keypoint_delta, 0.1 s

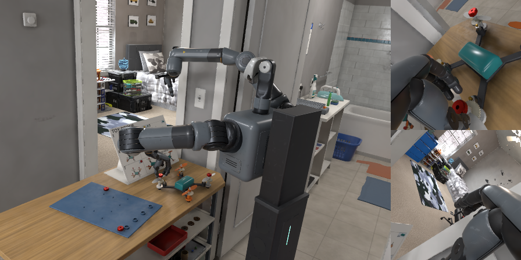R -109 358 1726, 11 90 41, -30 -37 88, 96, tips 17 -13 122, 29 106 123, 6 107 125, -18 107 121. L -108 740 1456, -2 100 2, -71 -1 -70, 33, tips 17 -22 123, 26 -71 124, 6 -71 125, -13 -40 67. Base. Camera 828, 3 32 95, 100 -8 0

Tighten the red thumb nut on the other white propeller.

R500500500t500500500i500500500m500500500r500500500 L499500498503500504496500497t500497500i500502500m500504499r500500500 B500500500
